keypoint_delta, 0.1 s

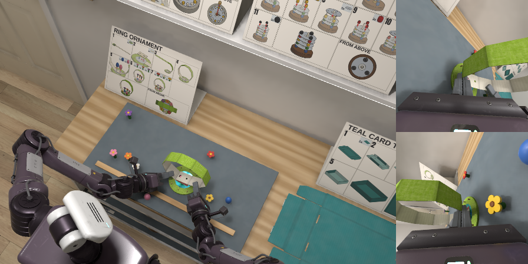R -21 1541 618, -13 26 96, 37 91 -20, 1. L -123 1555 674, 76 46 45, 62 -71 -34, 1. Base. Camera 2398, -1 87 48, 100 1 0

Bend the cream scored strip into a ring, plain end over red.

R500500499504503499501495500 L500500499497503503502497500 B500500500
